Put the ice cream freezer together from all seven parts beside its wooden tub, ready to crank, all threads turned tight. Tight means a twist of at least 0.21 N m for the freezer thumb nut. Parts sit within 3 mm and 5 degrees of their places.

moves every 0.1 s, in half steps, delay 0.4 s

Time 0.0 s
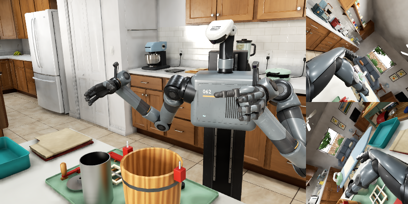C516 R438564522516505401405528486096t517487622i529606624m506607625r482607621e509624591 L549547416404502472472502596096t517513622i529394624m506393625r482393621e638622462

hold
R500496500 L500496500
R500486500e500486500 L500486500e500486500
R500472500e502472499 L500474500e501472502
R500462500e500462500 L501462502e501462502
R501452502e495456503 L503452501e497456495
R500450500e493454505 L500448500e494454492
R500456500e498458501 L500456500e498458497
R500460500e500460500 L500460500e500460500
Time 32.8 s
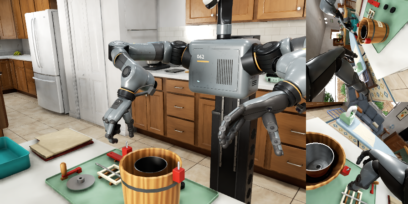C516 R468589454507599507429510431039t517504624i526575609m506544575r487540566e456522554 L555566385468571437589500454096t517513622i529394623m506393625r482393621e661507449

R448584579496506505500t500511499
R452594572496508505500t501502499i500497499m500500499e508518543
R456598567498508504500t500498500i500500501m500500499
R458596563496508505500t500501500m500501500
R466584553i500501501m500500501
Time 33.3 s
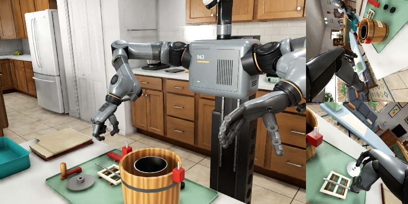C516 R449601480504600504424506435018t517520608i526565609m506544575r487540566e456523581 L555566385468571437589500454096t517513622i529394623m506393625r482393621e661507449

R476560539497504502500t500504500
R486534522t500503499i500496498m500500499 L500498500
R494514509t500502500i500500499m500500499
Ri500501500
Rm500500501
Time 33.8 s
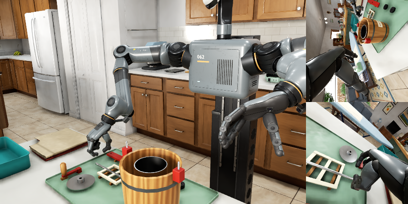C516 R438625497500600501420501440014t517524607i526564609m506544575r487540566e458531590 L555566384468571437589500454096t517513622i529394623m506393625r482393621e661507449

hold
hold
hold
R499500498
hold
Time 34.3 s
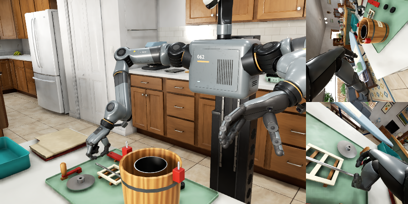C516 R435632501500600500419500441010t518528607i526564609m506544575r487540566e459533591 L555566384468571437589500454096t517513622i529394623m506393625r482393621e661507449

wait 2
R502528499
R503554501500502500500
R501556502
R500544500
R502522499e499510491
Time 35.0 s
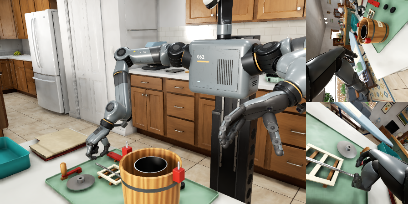C516 R435632500500600500419499442010t518528607i526564609m506544575r487540566e459533590 L555566384468571437589500454096t517513622i529394623m506393625r482393621e661507449

R503506501
R500498500
hold
Rt500503500i500497500
Rt500505500i500495500
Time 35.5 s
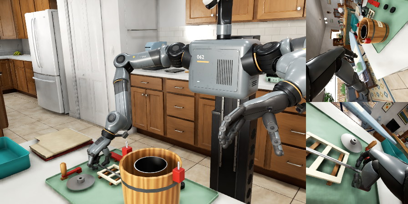C516 R435644500500600500418500442010t518528607i526564609m506544575r487540566e458541587 L555566384468571437589500454096t517513622i529394623m506393625r482393621e661507449

hold
Ri500495500
Ri500495500
Rt500502500i500495500
Rt500503500i500497500
Rt500500499i500499499m500500499
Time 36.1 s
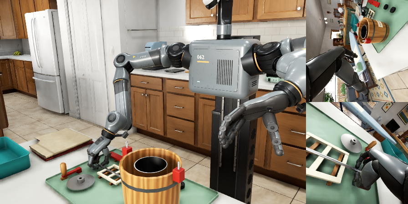C516 R435644500500600500418500442005t518532607i525561609m506544575r487540566e458541587 L555566384468571437589500454096t517513622i529394623m506393625r482393621e661507449

Rt500502498i500497497m500500497r500500498
Rt501505497i500495496r500500497
Rm500500497
Rt501506498i500495498m500500497r500500497
Rm500500497r500500497
Rm500500497
Ri500494497m500500497r500500497
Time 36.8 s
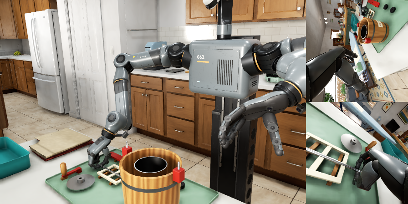C516 R435644500500600500418500442000t518534607i525555608m506544573r487540564e458541587 L555566384468571437589500454096t517513622i529394623m506393625r482393621e661507449

hold
Rm500500497r500501497
Rt501506498i500493497m500500497
Rt501510496i499490495r500501499
Ri499490494m500501498r500501499
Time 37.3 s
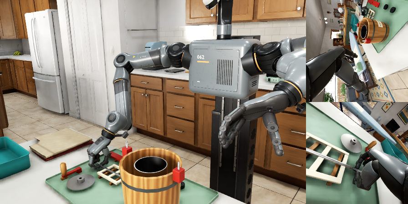C516 R435644500500600500418500442000t517534607i525555608m506544568r487540560e458541587 L555566384468571437589500454096t517513622i529394623m506393625r482393621e661507449

Rt502512495i499489494r500501499
Rr500501499
hold
hold
R504472495510500510500
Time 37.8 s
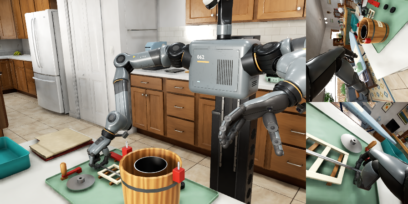C516 R435644500500600500418500442000t517535607i525554609m506545564r487542557e458541587 L555566384468571437589500454096t517513622i529394623m506393625r482393621e661507449

R509440489520500522500
R517420479529496531500
R520414469532492536500
R522416458530484537500e490488446
R524420447529478538500e491488434
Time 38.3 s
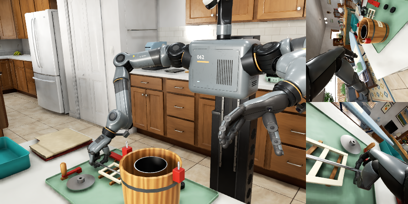C516 R435639500494600504418498442000t516535607i525554609m506545564r486542556e458540586 L555566385468571437589500454096t517513622i529394623m506393625r482393621e661507449

R527430440527470540500
R530436434524464539500
R538444435520460540500
R550448439515456540500e503496447
R556442447512456538500e502484457
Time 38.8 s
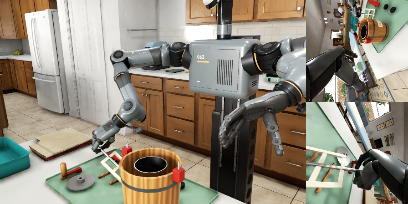C516 R440617490458587526430487429000t516535607i525554609m506545564r486542556e455535574 L555566384468571437589500454096t517513622i529394623m506393625r482393621e661507449

R552428455508460533500
R541408467504466524500
R527390476500472514500e497444521
R522384480498476508500e497436531
R521386481497476507500e502442535
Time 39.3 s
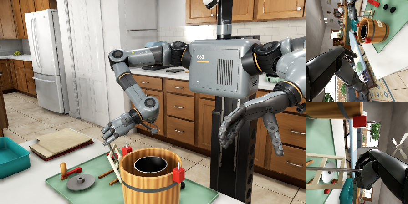C516 R450602474423562516466481408000t516536607i525554609m506545564r486542556e456534559 L555566384468571437589500454096t517513622i529394623m506393625r482393621e661507449

R521384481497476507500e506446537
R522380480497476509500e505450540
R524384479497474509500e510450536
R525388473498474508500t504511495i499489492
R541408457497472509500
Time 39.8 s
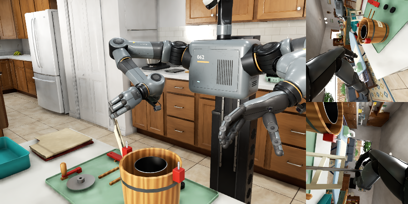C516 R459569466413548491498478402000t516536607i525554609m506545564r486542556e455520564 L555566384468571437589500454096t517513622i529394623m506393625r482393621e661507449

R559436438496468512500 L500500500
R571480423498468511500e501496438 L502502499
R576516416497472509500e501510417
R578532415497474509500e504522410
R574540420498474508500e509530414
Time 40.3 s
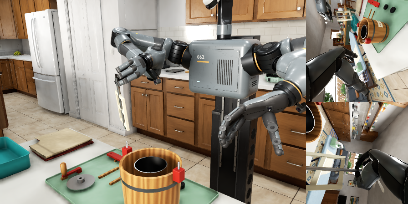C516 R466542458414541470522476405000t516535607i525554609m506545564r486542556e458508571 L555566385468571437589500454096t517513622i529394623m506393625r482393621e661507449

R561546434497478507500e511532427 L498498501
R548550450498484504500e511534442
R527548472498490501500e508534463
R507542493e503526486
R499522503
